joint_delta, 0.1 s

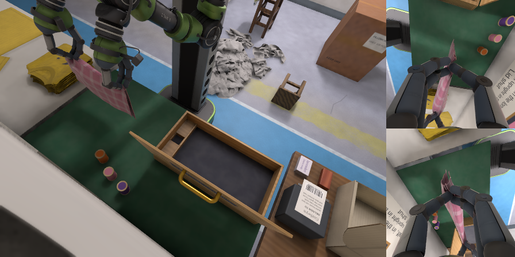R joints -22 12 116 -20 -93 -156, 529 -81 236, 0 0 -100, -99 17 0, 0, tips 0 -5 142, 12 7 145, -12 6 144. L joints -16 10 119 -15 -92 -161, 531 125 236, 0 0 -100, 99 15 0, 0, tips 0 6 142, 12 -8 145, -12 -7 145. Torso joints 693. Base. Camera 786 494 677, -49 -22 -84, -54 83 9

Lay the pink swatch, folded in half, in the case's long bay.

R497501499498499501500t500507497i500493497m500494497 L503499501502501498500t500493497i500507497m500506498 B500509500
